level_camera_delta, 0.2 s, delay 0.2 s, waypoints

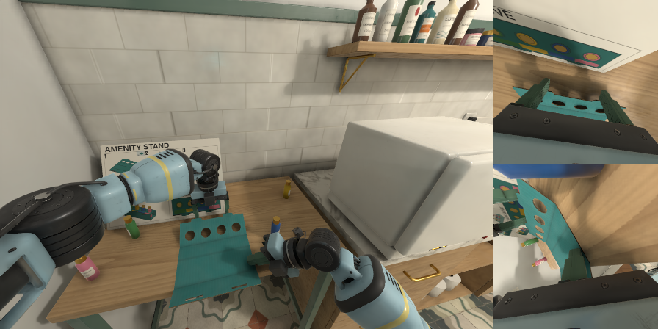R 15 471 288, -76 61 24, 58 80 -18, 0. L -125 439 441, 0 100 1, 97 -1 22, 95. Base. Head -1 29. Camera 486, 0 48 88, 100 0 0

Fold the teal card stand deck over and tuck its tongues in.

R500510500499502498500 L510500460499502500499 B500500500
